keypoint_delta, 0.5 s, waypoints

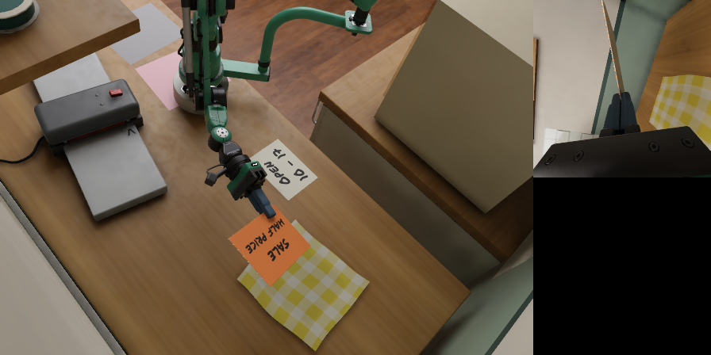R 107 754 375, 54 7 -84, -41 89 -19, 0. Camera 947, 12 85 51, 99 -14 0

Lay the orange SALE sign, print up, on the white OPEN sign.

R517512528574559599571555592
